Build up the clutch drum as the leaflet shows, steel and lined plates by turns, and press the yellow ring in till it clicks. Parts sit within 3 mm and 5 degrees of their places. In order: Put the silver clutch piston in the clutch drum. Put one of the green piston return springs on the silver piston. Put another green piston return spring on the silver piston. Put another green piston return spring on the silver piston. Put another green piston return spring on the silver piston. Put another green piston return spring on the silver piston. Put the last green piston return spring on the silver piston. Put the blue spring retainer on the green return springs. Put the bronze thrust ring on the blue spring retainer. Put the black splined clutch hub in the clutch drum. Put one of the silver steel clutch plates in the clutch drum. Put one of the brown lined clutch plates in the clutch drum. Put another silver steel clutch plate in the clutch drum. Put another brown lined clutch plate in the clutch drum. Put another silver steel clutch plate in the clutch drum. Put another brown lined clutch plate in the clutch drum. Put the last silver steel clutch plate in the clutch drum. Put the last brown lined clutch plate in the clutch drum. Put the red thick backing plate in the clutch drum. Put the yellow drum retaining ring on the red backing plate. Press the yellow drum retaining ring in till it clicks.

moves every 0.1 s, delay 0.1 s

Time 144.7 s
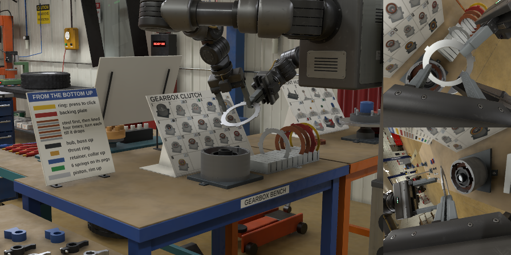C509 R547551703438550440536586535002e641498777 L537552694536586535591475468074e476479621

L501500500
hold
hold
hold
R500499500499500501500 L504506503
L507513506
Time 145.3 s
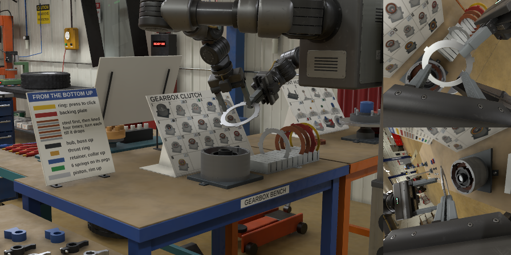C509 R547552703438551440537586535002e641498777 L537552694536586535591475468074e476479621

L508516507
L506514507
L504509504
L502504502500500500536
L501501500
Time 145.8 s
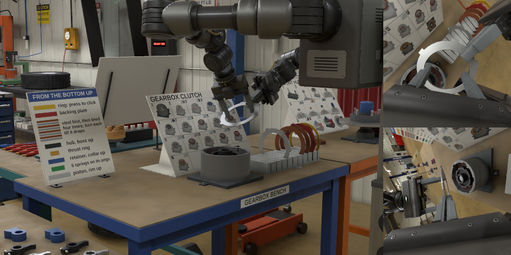C509 R547551703438550440536587534002e641498777 L540558697536587535591475468074e478483625

L501501500
hold
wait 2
R500499499
hold
hold
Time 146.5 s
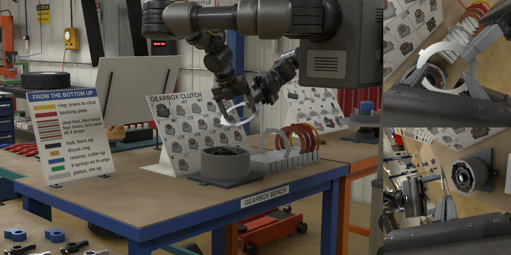C509 R547552703438550440536587535002e641498777 L540559697536586535591475468087e478484625

hold
R500499500500500500520
hold
R501499500
hold
hold
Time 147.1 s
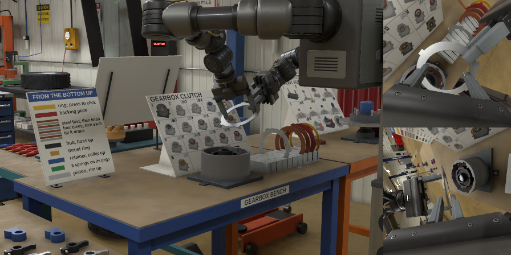C509 R547551703438550440536587535022e641498777 L540559697536587535591475468087e478484625

R502499502
R511493510
R520488520501500500500 L499500499500501501500
R526491524504500496500 L497503496498504504500
R526499524508499492500 L494506493496508508500e504488511
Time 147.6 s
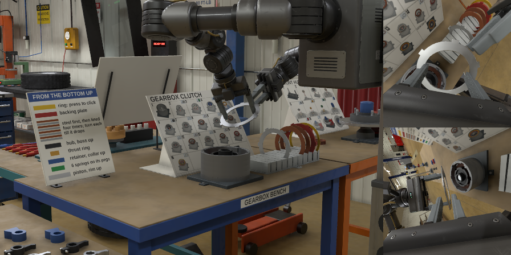C509 R552548708438551440537586535022e647496778 L539559696536587534591475467087e478484626

R527507525511499488500 L490509490494511511500e505484515
R529511528514500486500 L486511488493513512500
R531512531515500484500e505468501 L486512487493514513500
R533512532515500484500e503467500 L487511487493515513500
R533512532515500484500 L488511487493515513500
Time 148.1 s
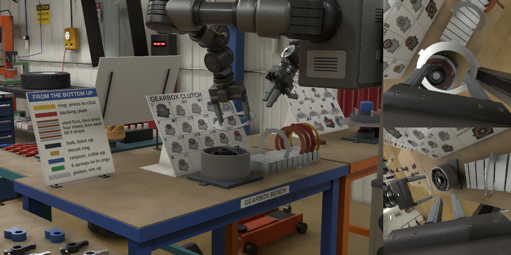C509 R566552722451573453553568551022e654483780 L534564691524595519586488451087e481478633

R534512532515500484500 L488511488492514513500
R532511531515500484500 L490509491493514513500
R530511529515499484500 L492508493493513513500
R524509523515499484500 L492509493494511511500
R519509519515500484500 L492513492496508508500
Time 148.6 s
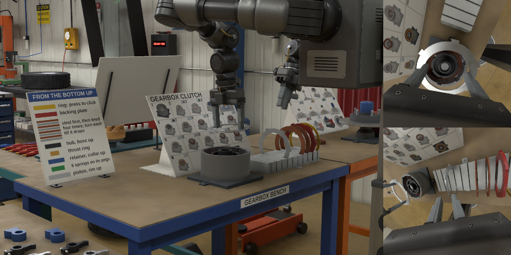C509 R583558738475594475567535565022e652470779 L529570686504600502573499431087e488474646

R519517519516500484500e467486494 L493521492498505504500
R521527521516500484500e468495495 L494526494
R518533517513500486500e466505494 L497520497
R511532510510500489500 L499509500
R505521505506500494500 L501502500
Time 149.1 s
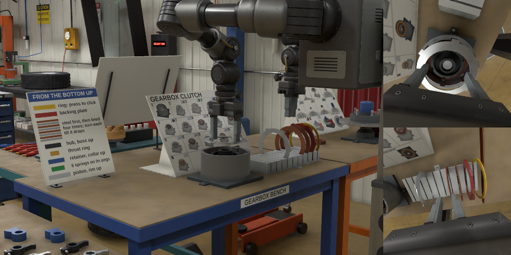C509 R591570746498600497572503569022e636469776 L526579684500600500570500428087e488480647

hold
R501500500
hold
hold
hold
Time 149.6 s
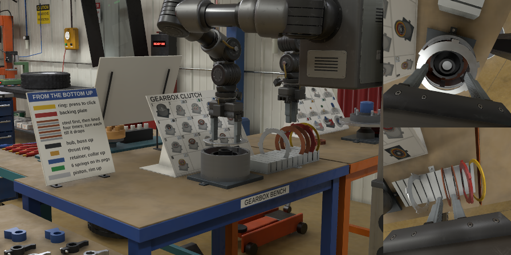C509 R591572746500600500572500569022e634470776 L527579684500600500570500428087e488480647

hold
hold
hold
R500501499 L500500500
R500509499 L500506501501500499500
R500517499 L501512501502500498500
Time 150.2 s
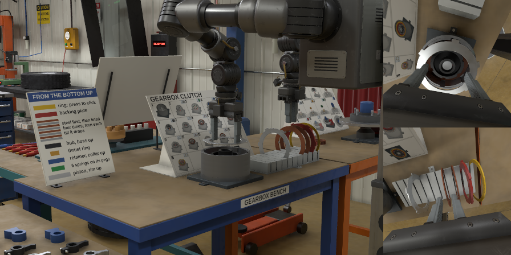C509 R591573746500600500572500569022e633471776 L526579684500600500570500428087e488481647

R500521500 L501517501503499497500
R499518500500500500478 L501516501503500497500
R500512500 L500512500502500498500
R500505499 L501507500
L500502499
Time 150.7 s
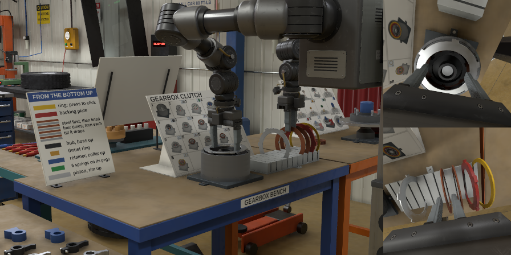C509 R591581746500600500572500569014e632477776 L527586684504600504570500428087e487487644

L499502498
L498503498499500501500
L499505498498500502500
L500506500498500502500e507498511
L500506500498500502500e506500509
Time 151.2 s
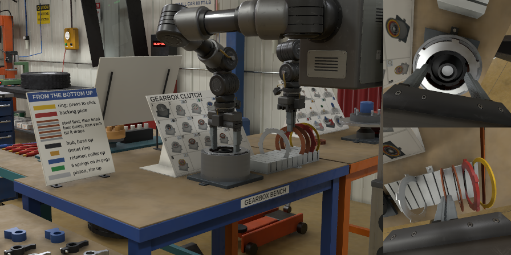C509 R591581746500600500572500569002e632477776 L526587684501600502570501428087e488486647

hold
hold
hold
hold
hold
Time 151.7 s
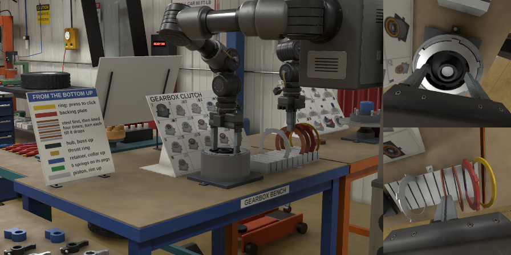C509 R591581746500600500572500569002e632477776 L526588684499600501570502428087e489486648

hold
hold
R499500501
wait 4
L501502499
L502500499
L503500499
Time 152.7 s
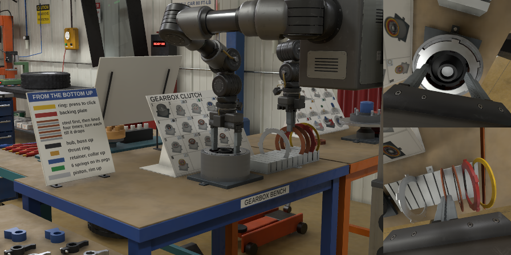C509 R591581746500600499572500570002e632477776 L527588684499600501570502428087e489486648

hold
L501501500499500499500
L501502500
L500502500
hold
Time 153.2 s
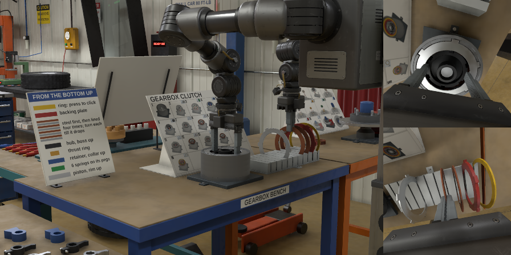C509 R591581746500600500572500569002e632477776 L527588684500600500570500428087e489487648

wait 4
L501500500500500500490
L501500500500500500490
L501500500500500500490
L500499500500500500490
R500497500 L500498500500499500500
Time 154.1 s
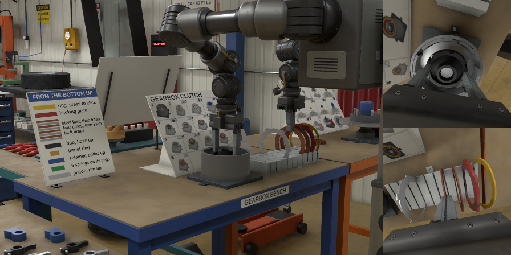C509 R591581746500600500572500570002e632477776 L527589684500600500570500428074e489487648

R500484500 L501489500502496498500
R500469500 L502479501503494494500
R500457500499500501500e511466499 L504468503505491491500
R502452500498500502500 L506463504506489490495
R503447502494500506500 L508465506506488489500
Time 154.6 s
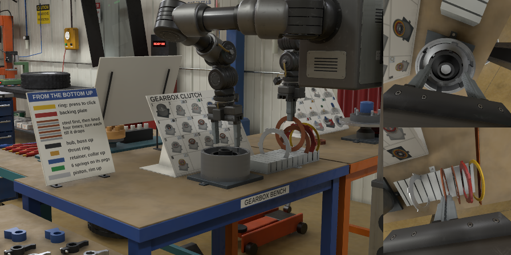C509 R591566747499600498572502570002e636466776 L528578685510599507577497437069e484481641

R503445502490500510500 L508473506506488489500
R495449496487500513500 L508478508506488489500
R487459487487500514500 L509479508506488489500
R479476480486500514500e526503502 L509476509506488488500e491496479
R475491476486500514500 L508473509506488488500
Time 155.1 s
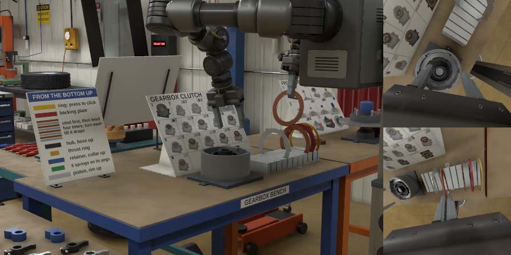C509 R589545744481596482569526567002e655459777 L532567688523595519587488451069e480480631

R469502471485500515500 L509471510506488489500
R464506466485500515500 L510472510506489490500
R460507461485500516500 L510476510505491491500
R458508459485500516500e484535504 L506481507504493493500
R457508458485500516500e481536502 L503490503502496495500
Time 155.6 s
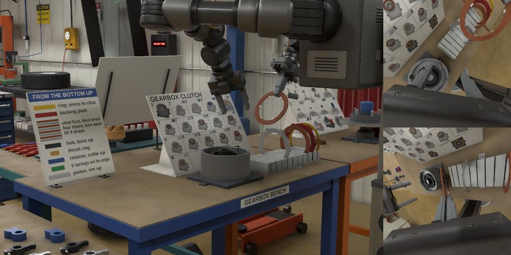C509 R572546728459582459559558557002e657470779 L536554693534588532591477466069e477478623

R457509458486500515500 L501496501501498498500
R457509458486501515500 L500500500
R458509460486501515500
R465508467488501513500
R474506474491500510500
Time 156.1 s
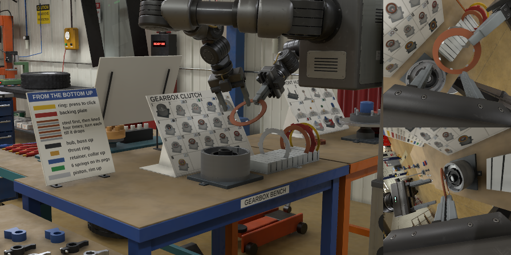C509 R550550707441556442540583539002e643493778 L537552694536587535591475468069e476478621

R486503485495500506500
R495502493
hold
hold
hold
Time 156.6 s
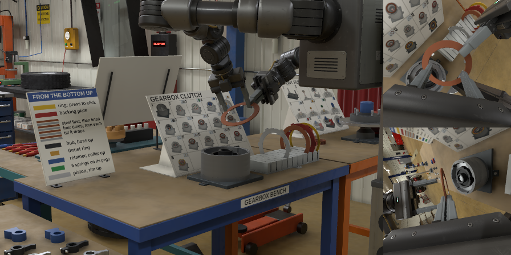C509 R547551703438550440536587535002e641498777 L537552694536587535591475468069e476478621

hold
hold
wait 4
R500500499 L503507503
L506513507
L507517508
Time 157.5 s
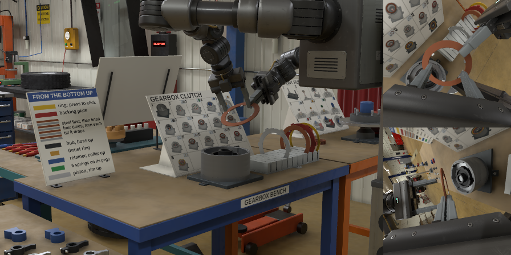C509 R547551703438550440536586535002e641498777 L537554694536587535591475468069e477480623

R501500500499500500500 L506513507
R501499500 L504509504
L502504501501500500540
R500499500 L501501500
hold
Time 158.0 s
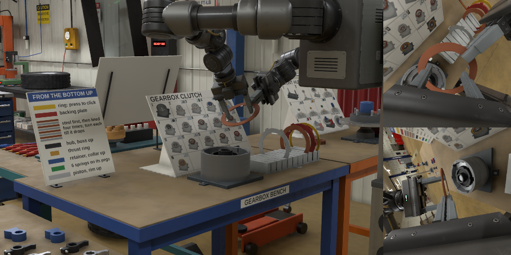C509 R547551703438550439536587535002e641499777 L539558697536587535591475468072e478483625

hold
L500501501
hold
L500500500
hold
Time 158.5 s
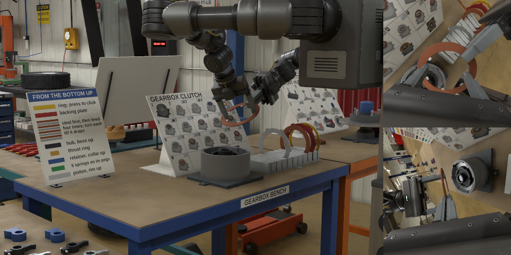C509 R547552703438550439536587535002e641499777 L540559697536586535591475468085e478483625

hold
hold
R501499500500500500520
hold
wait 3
R502499502
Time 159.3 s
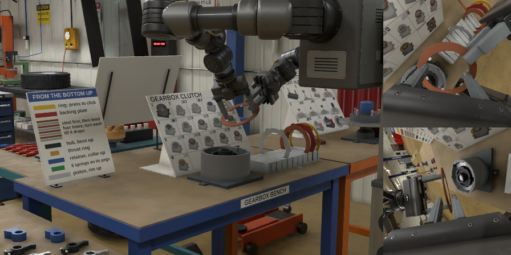C509 R547551703438550439536587535022e642498777 L540559697536586535591475468085e478483625

R511494511e514490504
R520489519501500499500 L500500499499501501500
R523492522505500495500 L497503496498504504500
R521501519509500491500 L494507493496508508500
R518508517512500488500 L489510490494511510500
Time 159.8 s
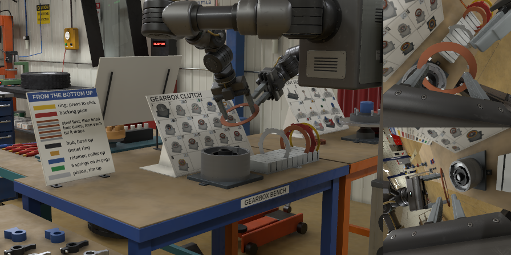C509 R554549710440555442539584538022e649491779 L539559696534588532591478465085e478482627

R517511517513500486500 L486512488493513512500e508484518
R518513518514500484500 L486512487493514513500
R519513519515500484500e484469498 L487512487493515514500
R519511517515499484500e479468496 L488511487492515513500
R516510515515499485500e474471493 L488512487492514513500
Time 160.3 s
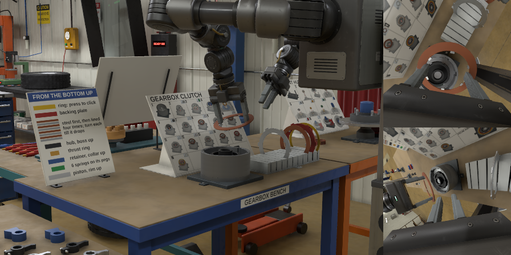C509 R563554719456579457557562554022e643477779 L533565690520597515584491447085e483475637

R513511513515500484500e470474492 L490510490493514513500
R512511512515500485500e464476487 L492508492493514513500
R513514512515500485500e463481486 L493509493494511511500
R515519513515500485500 L493514492496508508500
R514524513515500485500 L493521493498504504500
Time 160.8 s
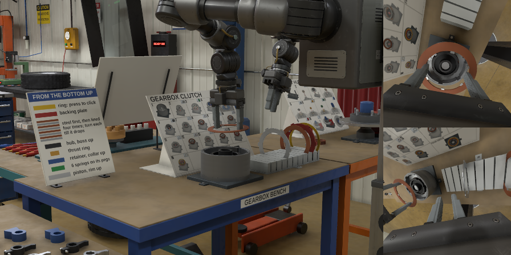C509 R570560725478595479568531566022e628467773 L528570686502600501572499430085e489473647

R511526511515500485500 L494525494499502502500
R506524506513500487500 L496520496
R503520503510500489500 L498510499
R503512502
L502500500
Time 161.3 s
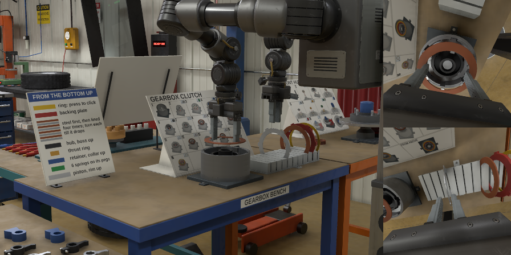C509 R573571729499600499572501570022e611469765 L526579684500600500570500428085e489479647

R502500501501500500500
hold
R499500499
hold
hold
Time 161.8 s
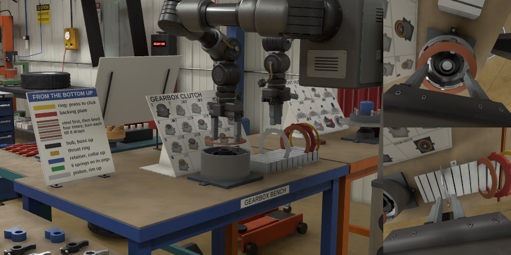C509 R574572730500600500572500570022e611469765 L526579684500600500570500428085e489479647

hold
hold
hold
hold
hold
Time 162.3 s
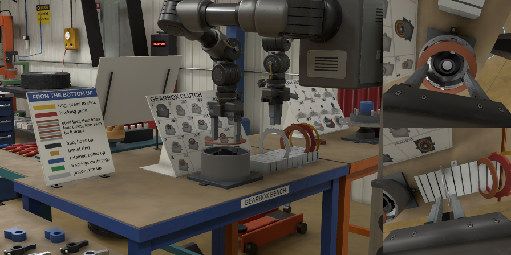C509 R574572730500600500572500570022e610469765 L526579684500600500570500428085e489479647

R501509500 L500507500
R501518500 L501514501
R501522500 L501519501
R500518500500500500478 L500517501500499500500
R500511500 L500513500
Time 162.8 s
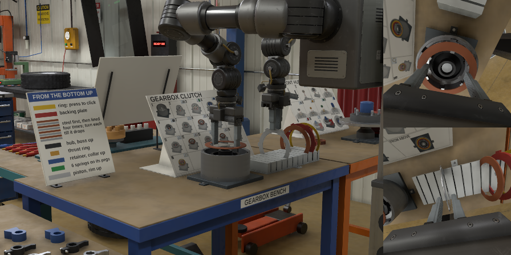C509 R574578730500600500572500570022e609475765 L527584684500600500570500428085e489484648

L500508500
L500505500
L501503499
L501502500
hold
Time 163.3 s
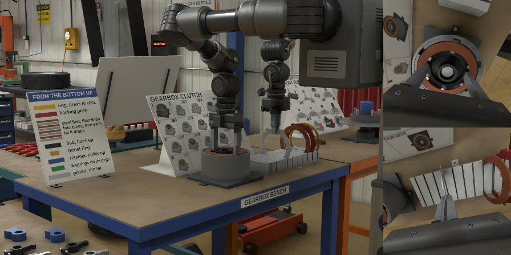C509 R574580729500600500572500570002e609476765 L526588684500600500570500429085e489487648

L500501500
hold
L500501499
hold
hold
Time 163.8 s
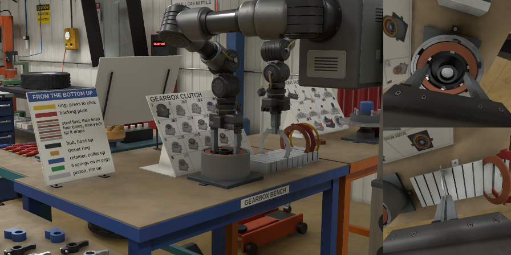C509 R574580729500600500572500570002e609476765 L527589684500600500570500429085e489487648

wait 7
L500499500500500500490
L500499500500500500490
L500499500500500500490
L501500500500500500495
hold
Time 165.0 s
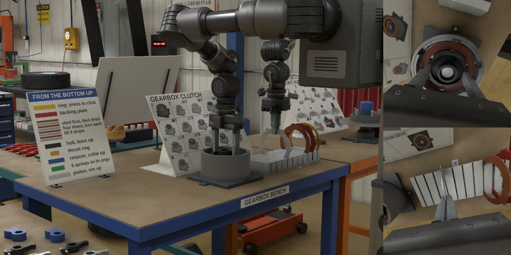C509 R574580729500600500572500570002e610476765 L526589684500600500570500429075e489487648

hold
R501498501 L500499500
R501487501 L501491500501498498500
R501473500e503475499 L502481501503494495500
R501460500500500500500 L504469503505491492500
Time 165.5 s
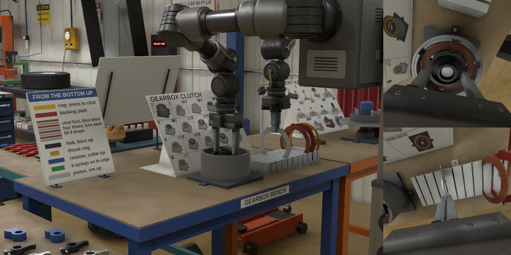C509 R574576730500600500572501570002e610472765 L527585684503600502572499431070e488485646

R501456500498500502500 L506463504506489490504
R502453502494500506500 L507464506506489489500e486481475
R504454504490500510500 L508472507506488489500
R500459501487500513500 L509477508506488489500
R494467494486500514500 L509479508506488489500
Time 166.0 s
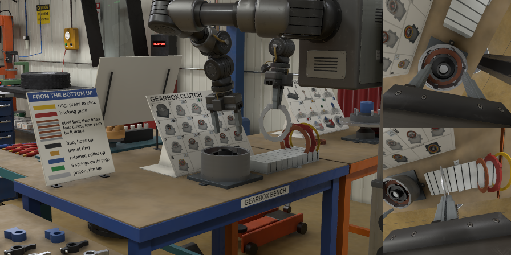C509 R575556730491599491571513569002e622460769 L530571687517598513583493444074e482479637

R489479488486500515500 L509477508506488488500
R486490486486500515500e534517513 L509474508506488488500
R482498483485500515500 L510471509506489488500
R478501480485500514500 L510470511506489489500
R476502477486500514500 L509475510505490491500
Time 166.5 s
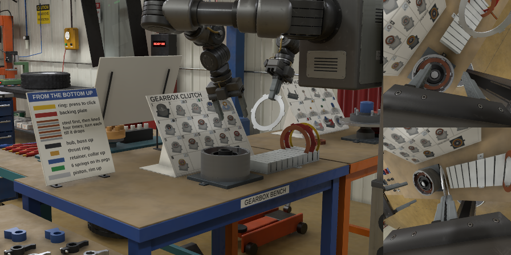C509 R567549723465587465563549561002e642468777 L535557692532590529590480462074e477478624

R474502475486500515500 L507481507504492493500
R473502474486500515500 L504488504503495495500
R472503474486501515500
R472504473486501515500e499539500
R473505474486500515500e495540497
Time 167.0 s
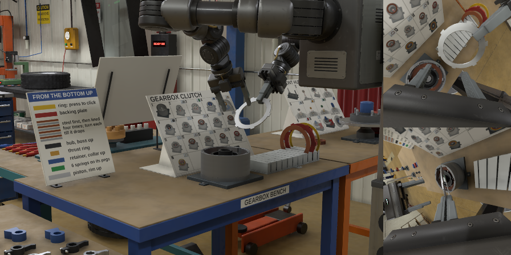C509 R554550711446566448548575546002e643486779 L537552694536586535591475468074e476478621

R477504477488500513500
R482503481490500510500
R489501488494500506500
L501500499
hold
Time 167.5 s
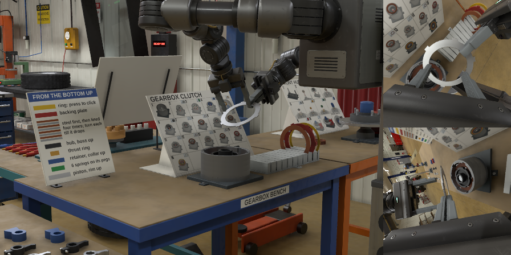C509 R547551703438550440536586535002e641497777 L537552694536586535591475468074e476478621

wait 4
R500500499
hold
hold
hold
L503507503
L506513507
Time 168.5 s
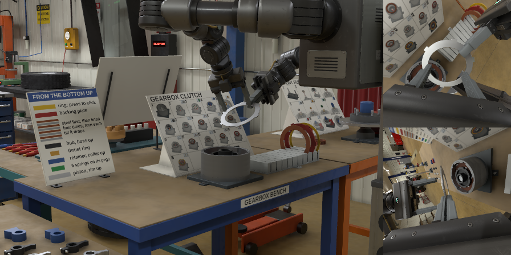C509 R547551703438550440536586535002e641498777 L537552694536586535591475468074e476479621

R500500500 L508516508e505508514
L507513507
L505509504
L502504501500500500536
L500501500
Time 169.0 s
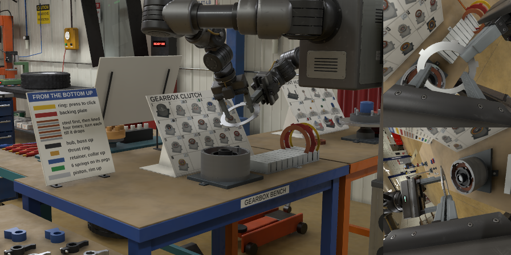C509 R547552703438550440536586535002e641498777 L540558697536587535591475468074e478482626

L500501500
hold
hold
R500499500499500501500
hold
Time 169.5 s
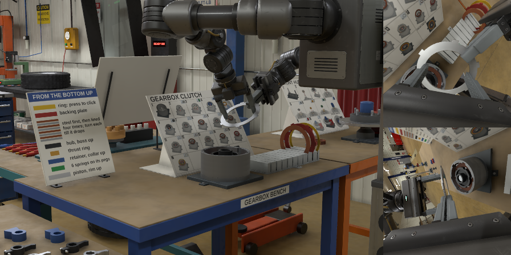C509 R547552703438551440536586535002e641498777 L540559697536586535591475468087e478482626

hold
hold
hold
R501498500499500500520
R501498500500500500500
hold
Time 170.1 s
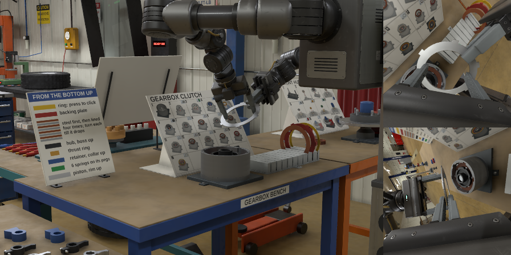C509 R547551703438550439536587535022e641498777 L540559697536587535591475468087e478482626

hold
hold
R502499502
R511494510
R521488520 L500499499500501501500
R527491525504500496500 L497502496498504504500
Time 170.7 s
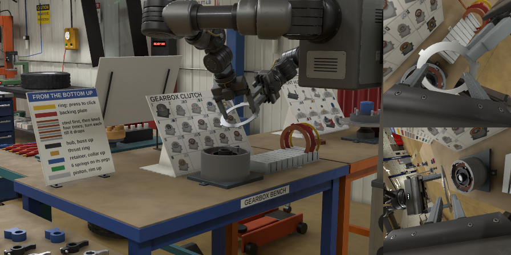C509 R551549707438550440536586535022e647496778 L539559697536587535591475468087e478482626

R528499526508500492500e519471505 L494506493496508508500
R530506529512500487500e512468504 L490510490494512511500
R533511532514500485500e512468503 L487512488493514512500
R536512535515500484500e513471502 L486512487493514513500
R538511536515499484500e511470501 L487511487493514513500
